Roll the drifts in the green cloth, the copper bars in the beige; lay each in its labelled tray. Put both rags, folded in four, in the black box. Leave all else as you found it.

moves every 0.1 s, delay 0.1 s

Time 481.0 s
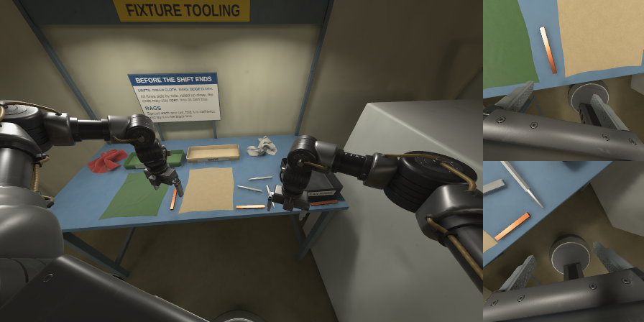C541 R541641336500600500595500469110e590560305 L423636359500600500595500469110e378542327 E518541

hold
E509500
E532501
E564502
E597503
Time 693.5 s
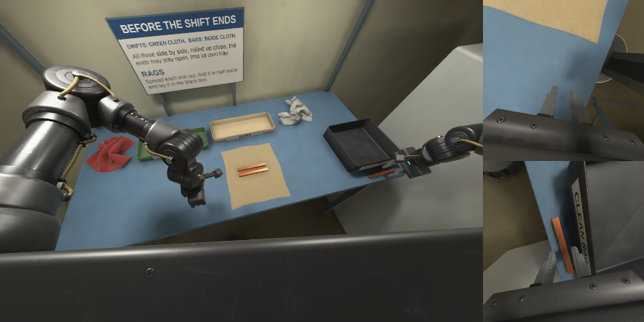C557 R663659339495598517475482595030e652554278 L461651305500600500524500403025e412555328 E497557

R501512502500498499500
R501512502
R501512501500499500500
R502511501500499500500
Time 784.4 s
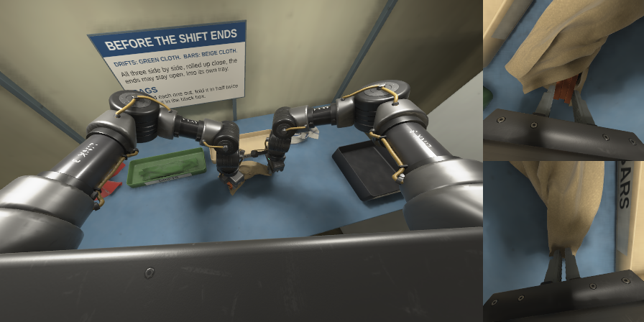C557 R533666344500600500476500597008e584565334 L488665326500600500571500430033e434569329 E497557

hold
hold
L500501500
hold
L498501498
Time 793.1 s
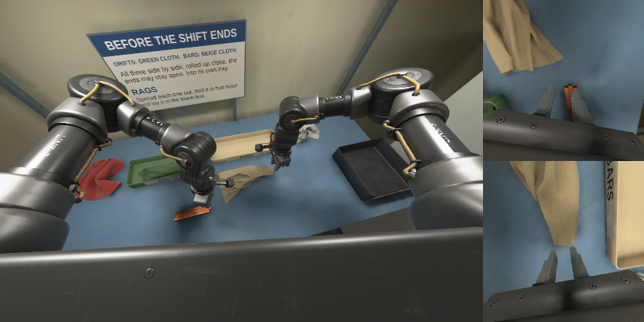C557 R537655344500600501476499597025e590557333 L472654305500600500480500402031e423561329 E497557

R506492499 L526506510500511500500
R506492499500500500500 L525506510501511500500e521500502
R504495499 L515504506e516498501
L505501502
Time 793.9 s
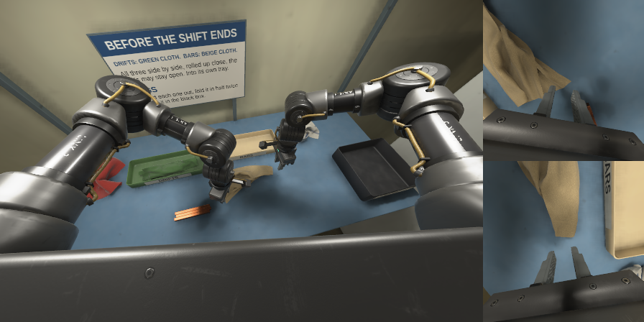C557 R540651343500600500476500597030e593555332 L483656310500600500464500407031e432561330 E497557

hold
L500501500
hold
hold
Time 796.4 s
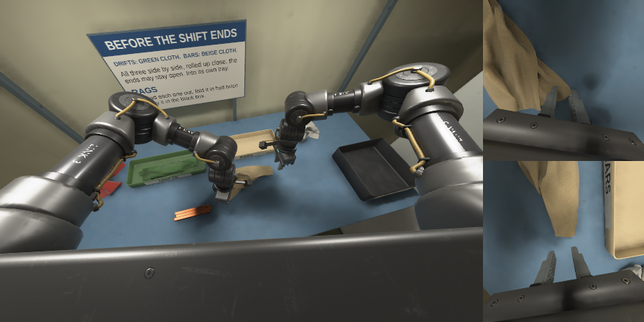C557 R540651343500600500476500597030e593555333 L484666311500600499481499402019e433570328 E497557

hold
hold
L500502499499500500494
hold
hold
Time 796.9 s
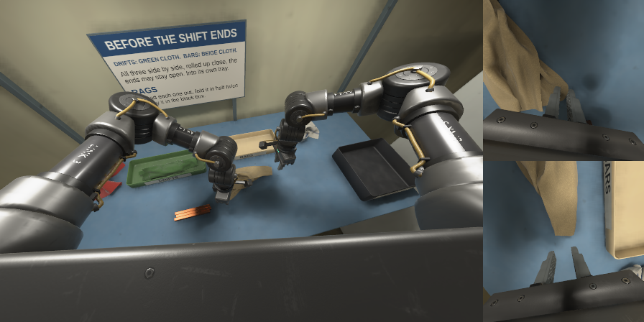C557 R540651343500600500476500597030e593555333 L484666311500600499481499402014e433570328 E497557

hold
L499502500500500500496
hold
hold
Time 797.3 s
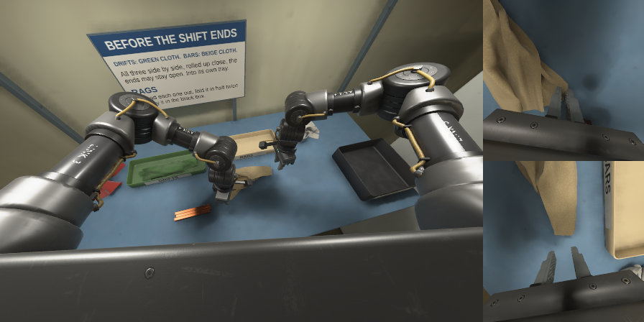C557 R540651343500600500476500597030e593555333 L484666311500600499481499402009e433570328 E497557

hold
L500502500499500500497
hold
L500502499500500500504
hold
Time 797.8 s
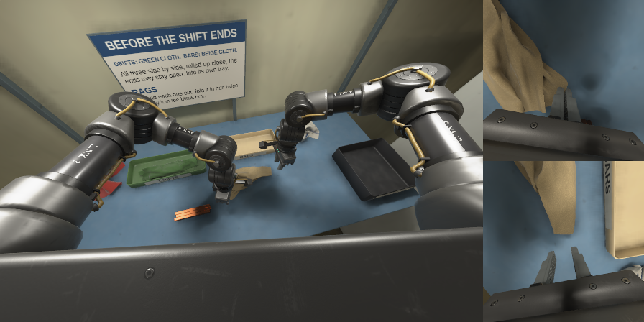C557 R540651343500600500476500597030e593555333 L484666311500600498481498402004e433570328 E497557

L499502500500500500495
hold
hold
hold
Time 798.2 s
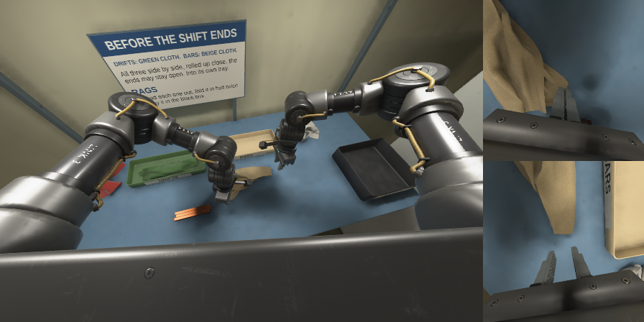C557 R540651343500600500476500597030e593555333 L484666311500600499481499402001e432570328 E497557

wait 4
L500500499
L500495499
L500490499
L500488499501500500500
L499488498
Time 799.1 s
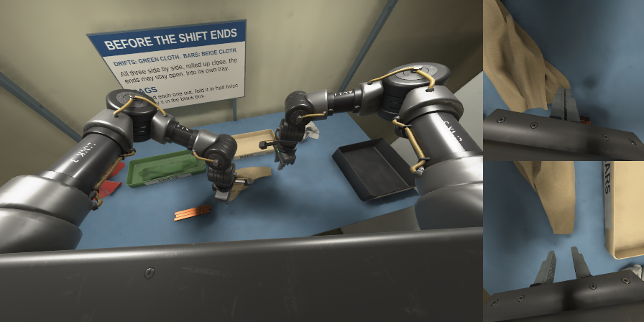C557 R540651343500600500476500597030e593555332 L484663311500600499481499402001e432567329 E497557

L500488498501501500500
L500491499
L500496499
hold
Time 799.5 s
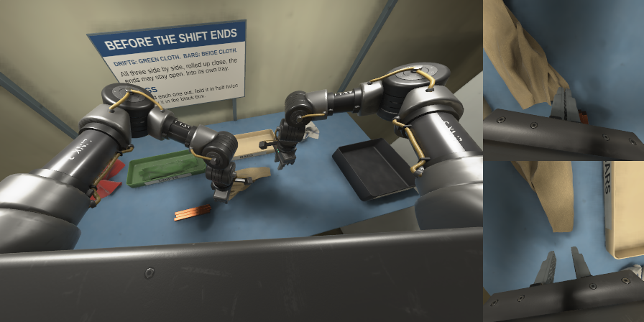C557 R540651343500600500476500597030e593555333 L484659310500600500480500402001e433565329 E497557

hold
hold
R503498501500500502503 L502486505503500500500e505481503
R507495502499500505505 L505471510505500499500e509461505
R509494502499500506500 L507464512506500499500e509457504
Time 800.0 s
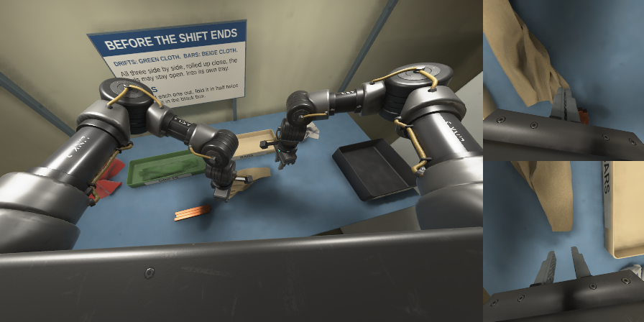C557 R541650344497600500476500597031e597555331 L485653312501600504480504402001e435557330 E497557

R510495501499500506506 L507465511506500499500e507464502
R509494502498500506500 L506465512506500499500e504468500
R508494502498500506503 L505466512505500499500e506464498
R508494503499500506500 L506465512505500499500e505462497
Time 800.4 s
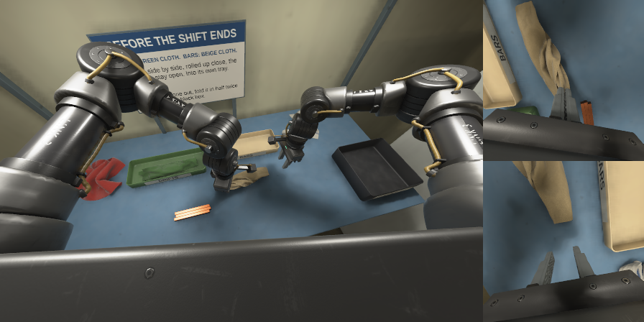C557 R545648345488599497476500597040e605554328 L488638317502599512481512403001e437542330 E497557

R508495501499500506500 L506465511506500499500e503464496
R506494500498500507500 L507461510509500498500e508456492
R502494498497500509503 L506457508512500498500e512448488
R501493498497500509500 L505454508513500498500e512450485
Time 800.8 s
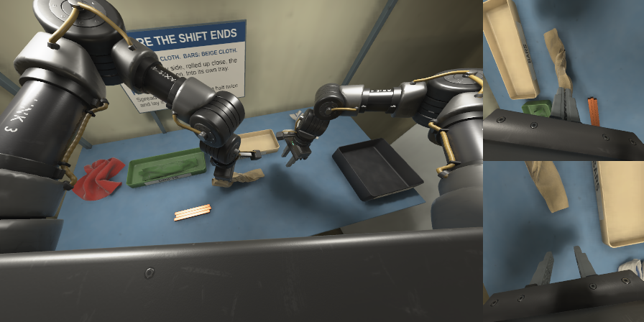C557 R547645345478597494476500597043e613554323 L490621322505597525481525405001e440523327 E497557

R500492498498500509500 L506454507514500497500e512453482
R500492498498500510500 L506455508514500497500e514447476
R500493497498500510503 L506454508514500497500e514448472
R501493497498500510500 L507453508513500498500e509455473
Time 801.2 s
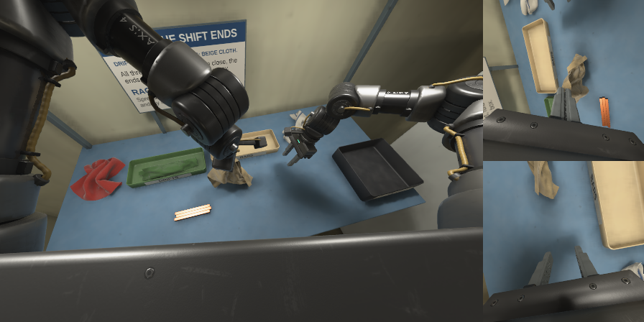C557 R547642344464593491476500597046e620555318 L493601325509589544483545412001e446501317 E497557

R500493497497500510500 L507454507513500498500e506463474
R500493499497500509500 L506454507513500497500e507459468
R500493498498500509504 L505454508514500497500e507457462
R500491498498500510500 L505452508514500497500e505462463
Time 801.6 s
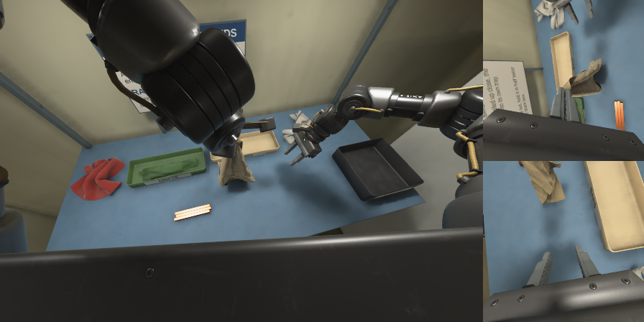C557 R547639343452587488476500597050e626556314 L495581328512579560485561422001e448484304 E497557

R501492497498500509500 L506456506513500498500
R500495499499500506500 L504472504508500499500
R500500500
L499500502
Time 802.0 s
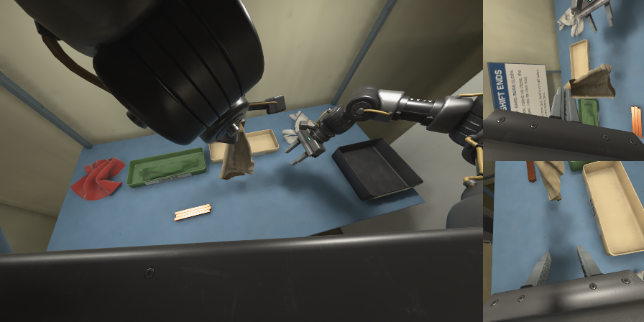C557 R548636343444582487476499597050e628557312 L497569330513571569486571431001e448476296 E497557

hold
hold
hold
hold
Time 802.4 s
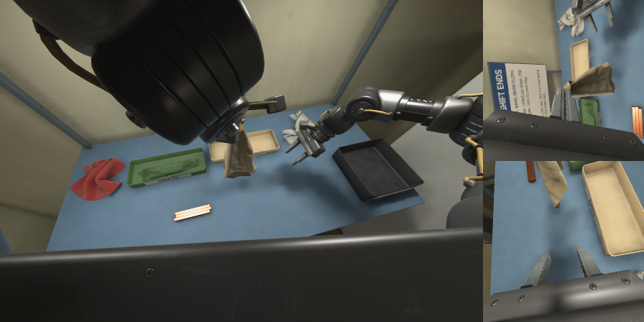C557 R548636343444582487476499597050e629557311 L497569330513571569486571430001e449476296 E497557

R500500499 L500500499
hold
hold
hold
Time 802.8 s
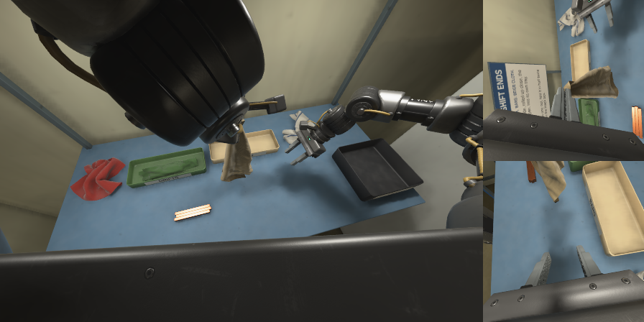C557 R548636342444582486476499597050e629557311 L497569330513571569486570430001e449476295 E497557

hold
hold
hold
hold
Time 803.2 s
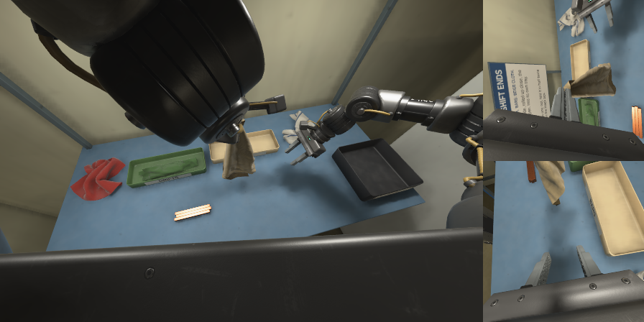C557 R548636342444582487476499597050e629557311 L497569330513571569486570430001e449476296 E497557

hold
hold
hold
hold
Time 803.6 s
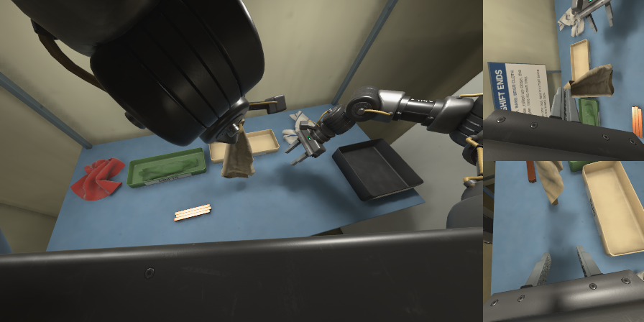C557 R548636342444582487476499597050e629557311 L497569330513571569486570430001e449476296 E497557

hold
hold
hold
hold
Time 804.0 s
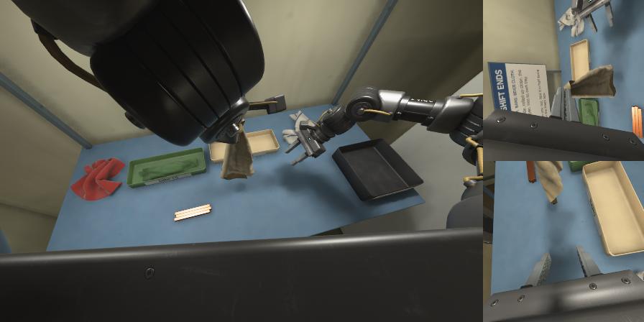C557 R548636342444582487476499597050e629557311 L497569330513571569486570430001e449476295 E497557

hold
hold
hold
hold
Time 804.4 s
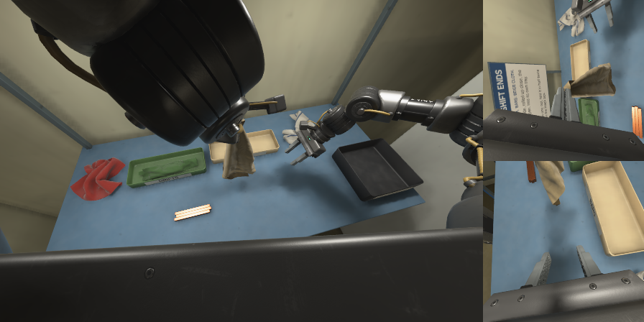C557 R548636342444582487476499597050e629557311 L497569330513571569486570430001e449476295 E497557

hold
hold
hold
hold
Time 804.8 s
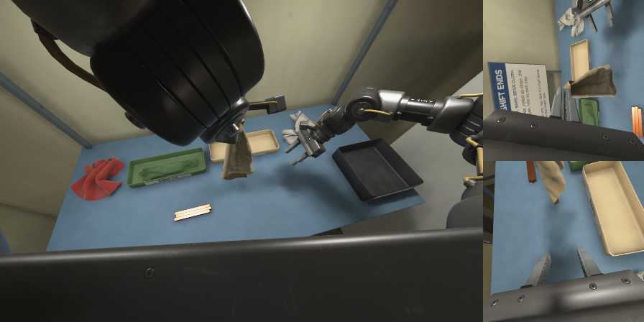C557 R548636342444582487476499597050e629557311 L497569330513571569486570430001e449476295 E497557

hold
hold
hold
hold
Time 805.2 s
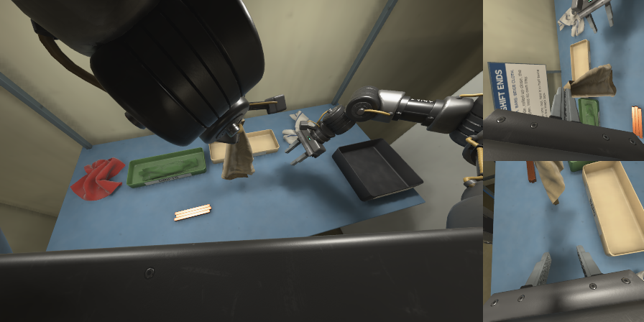C557 R548636342444582487476499597050e629557311 L497569330513571569486570430001e449476295 E497557

hold
hold
hold
hold
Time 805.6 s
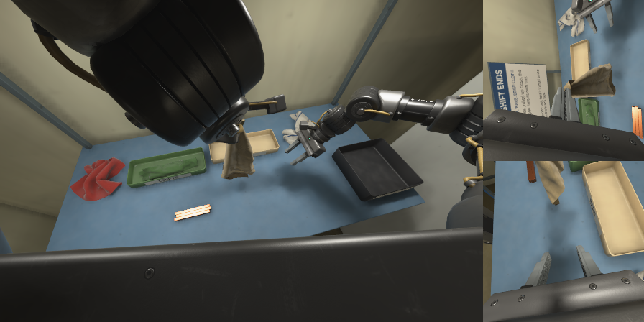C557 R548636342444582487476499597050e629557311 L497569330513571569486570430001e449476295 E497557

hold
hold
R500499500499500502500 L499500500501507500500
R500497500499500504500 L498499500501514501500
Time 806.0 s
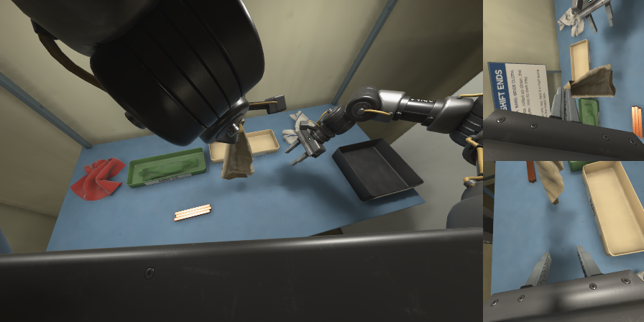C557 R548636342443581486476500597050e629557311 L497569330516571569483571431001e447476296 E497557

R499497500499500505500 L497498500501517501500
R498497500499500505500 L497498500501517501500
R499497500498500505500 L497499500501517501500
R500496500498500505500 L498499500501517501500
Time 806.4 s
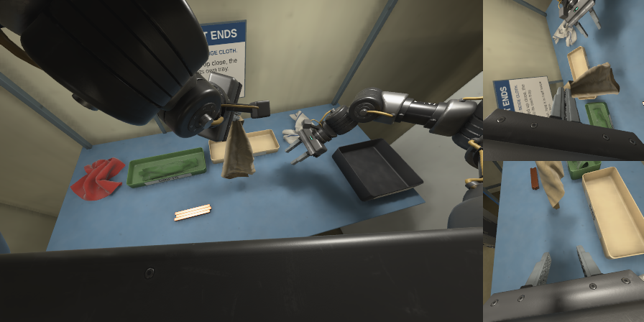C557 R548635342438577485476500597050e631558309 L496568330531570564466571439001e431481302 E497557

R501496500499500505500 L499498500501517501500
R500496500499500505500 L498498499500518501500
R500497499499500505500 L497499499500518501500
R500497500499500505500 L497498499501517501500
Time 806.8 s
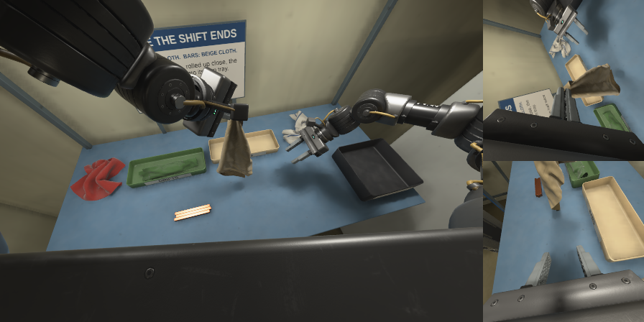C557 R548633342432572483476500597050e632559308 L495567330545570555450571450001e411491308 E497557

R500496500499500505500 L498498499501517501500e463522502
R500496499499500505500 L499499498501517501500
R499496499498500506500 L498500498502518501500
R498496500498500506500 L498500499503518501500
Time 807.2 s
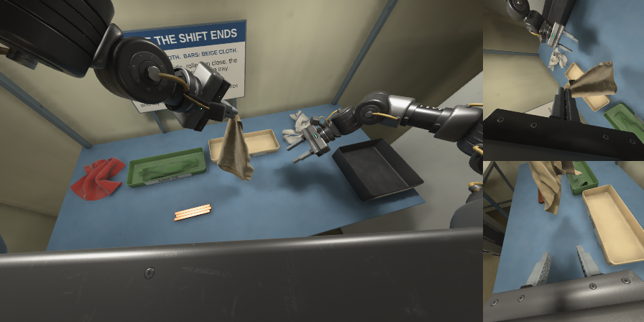C557 R547631342427566482476500597050e633560306 L494566329557570543438571466001e396501309 E497557

R497496500498500506500 L498500501503517502500
R498496499498500506500 L498500500503517502500
R498496499499500507500 L499500499503518501500
R498496499499500507500 L498500498503518501500
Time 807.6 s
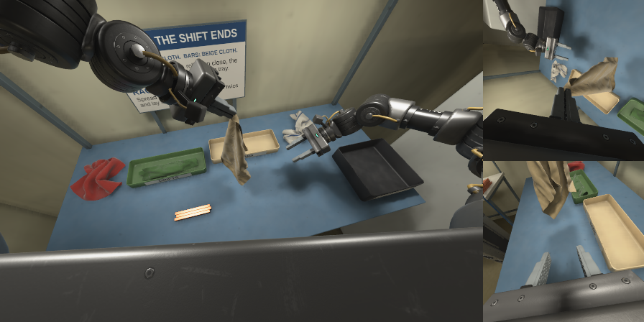C557 R547629342421558480476500597050e634562305 L494566329564570530430570486001e388510309 E497557

R498496499498500506500 L497500499503518501500
R498495499498500506500 L497500499503517501500
R498495499499500506500 L497501500503517501500
R498496499499500506500 L498501499503516501500
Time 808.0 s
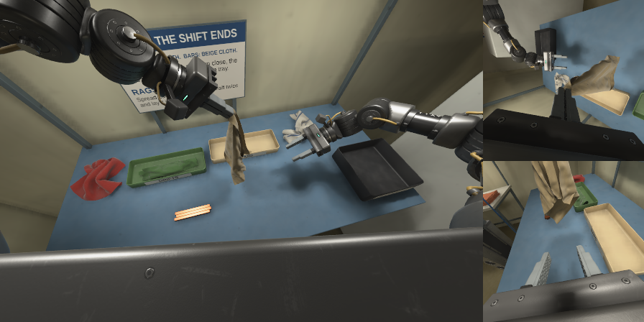C557 R546627342416550479476500597050e635564303 L493566329569570516428569507001e383516308 E497557

R499498500499500504500 L499501499502510501500e498501499
hold
hold
L500500499500500500500
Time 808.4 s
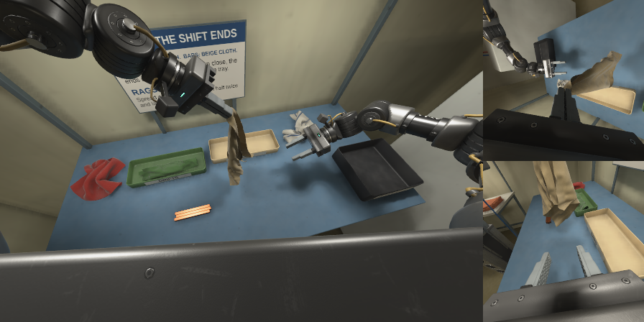C557 R545626342415547479476500597050e635565303 L492566329570571511429568515001e382516308 E497557

L499500500
hold
R499501500
hold
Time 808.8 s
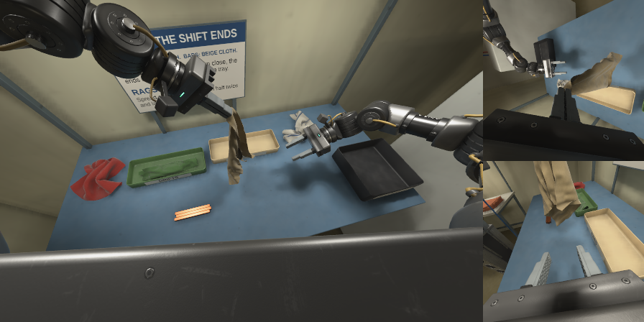C557 R545626342415547479476500597050e635565303 L492566329570571511429568515001e382516308 E497557

hold
hold
hold
hold
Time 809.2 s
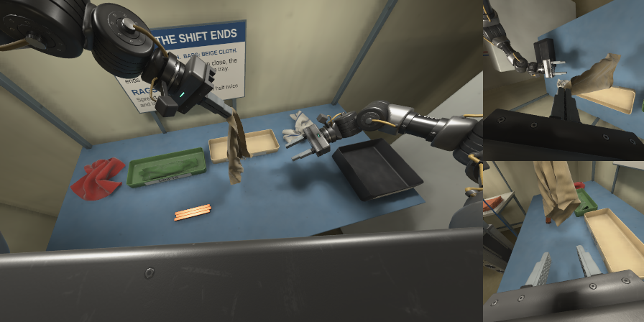C557 R545626342415547479476500597050e635565303 L492566329570571511429568515001e382516308 E497557

hold
hold
hold
hold
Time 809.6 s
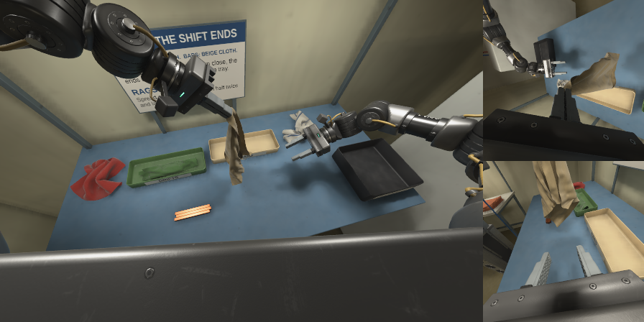C557 R545626342415547479476500597050e635565303 L492566329570571511429568515001e382516308 E497557

hold
hold
hold
hold
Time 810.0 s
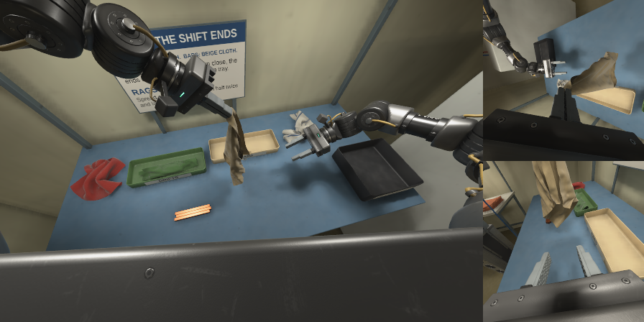C557 R545626342415547479476500597050e635565303 L492566329570571511429568515001e382516308 E497557

hold
R488497498500505502497e503504497
R475494496500509504500e505508492
R471492495500511505500
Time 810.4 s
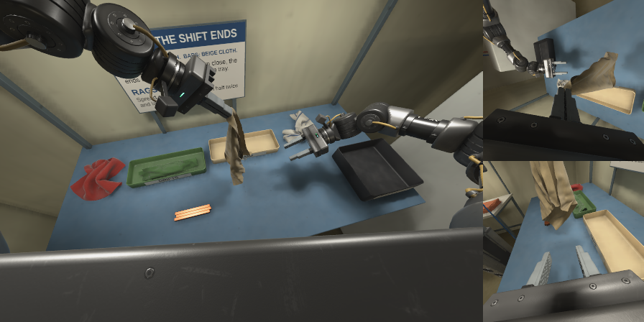C557 R540625341412545484482499598047e636567302 L492566329570571511429568515001e382516308 E497557

R471491495500511505497
R471492495499511505500
R471492495499511506500
R471492495500511506500
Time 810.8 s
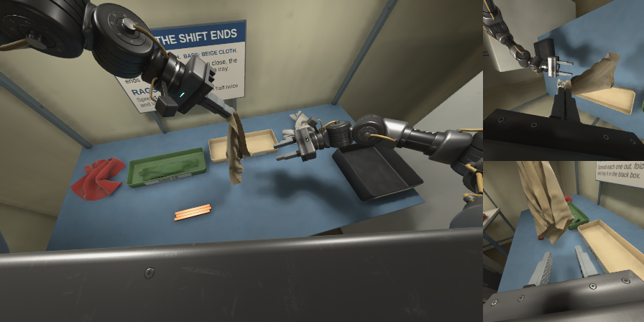C557 R528622339408538498498500600044e636573299 L492566329570571511429568515001e382516308 E497557

R474492496500510505500
R484495497500506503500
R494498499500502501497
hold
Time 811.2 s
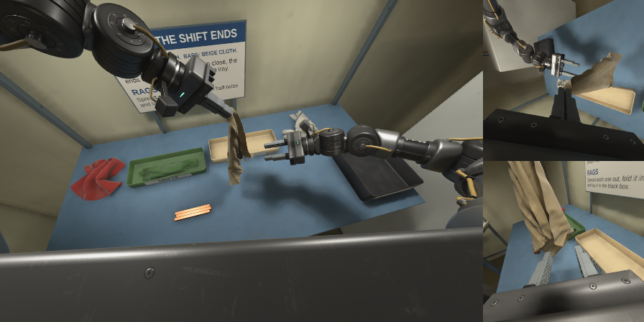C557 R520619338406534507507500600043e636576298 L492566329570571511429568515001e382516308 E497557

hold
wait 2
R500501499
hold
hold
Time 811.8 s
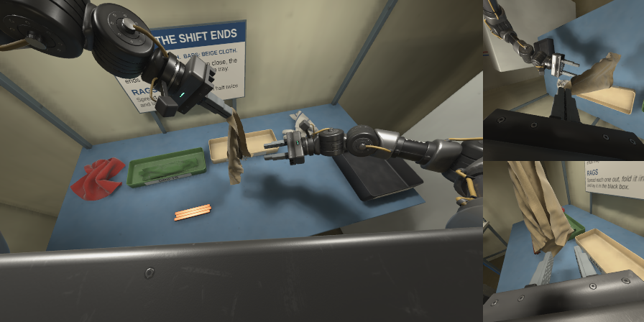C557 R520619338406534507507500600041e636576298 L492566329570571511429568515001e382516308 E497557

hold
hold
R500500500
hold
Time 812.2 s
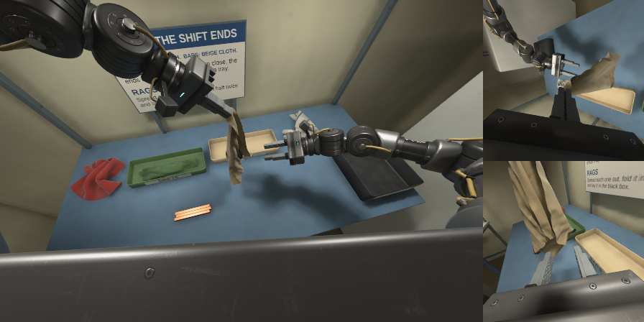C557 R520619338406534507507500600041e636576298 L492566329570571511429568515001e382516308 E497557

hold
hold
hold
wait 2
R492502500500500500503
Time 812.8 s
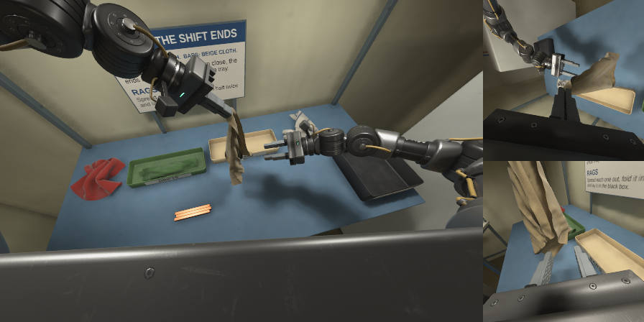C557 R520619338406534507507500600041e636576298 L492566329570571511429568515001e382516308 E497557

R484503500500500500505
R480503501
R481503501500500500503
R481503501e488504512
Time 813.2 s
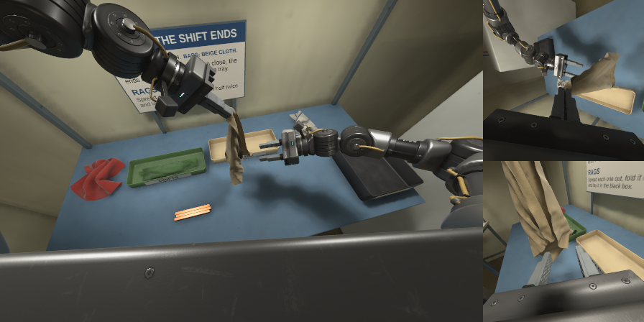C557 R514620338406534506507500600048e631579302 L492566329570571511429568515001e382516308 E497557

R482503501
R482502501
R483503500
R489502500
